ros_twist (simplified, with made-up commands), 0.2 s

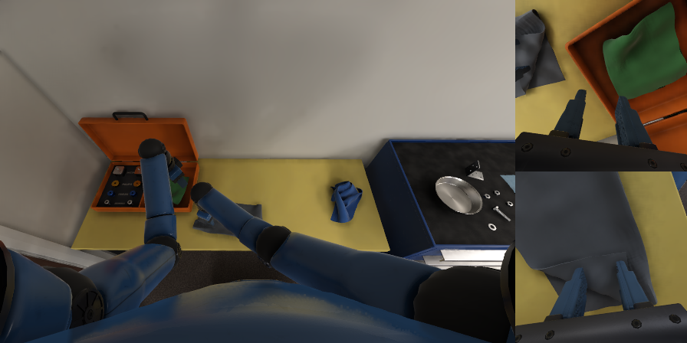R 423 185 24, 0 0 -100, -92 39 0, 42. L 538 318 132, 8 -7 -99, 64 77 0, 42. Base. Head 0 57. Camera 100 0 887, 54 0 -84, 0 -100 0

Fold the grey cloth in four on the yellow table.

right_twist: {linear: {x: 0.001, y: 0.000, z: -0.034}, angular: {x: 0.00, y: 0.00, z: 0.00}}
right_gripper: {position: 0.042}
left_twist: {linear: {x: 0.000, y: 0.000, z: 0.000}, angular: {x: 0.00, y: 0.00, z: 0.00}}
left_gripper: {position: 0.042}
cmd_vel: {linear: {x: 0.000, y: 0.000}, angular: {z: 0.00}}
head: {pan: 0.00, tilt: 0.00}
